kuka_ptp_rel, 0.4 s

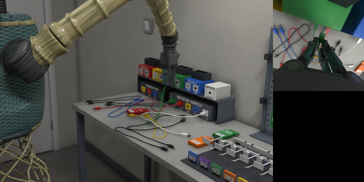R joints 131 21 29 94 -45 -54 37, 804 -175 959, 0 0 -100, -2 -100 0, 14. Torso joints 601. Base. Camera -367 -1544 1413, 56 79 -27, 82 -58 0

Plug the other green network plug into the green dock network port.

PTP_REL {A1 -0.66, A2 -0.27, A3 0.19, A4 -1.57, A5 0.41, A6 -0.61, A7 -0.81}
GRIP(0.4)
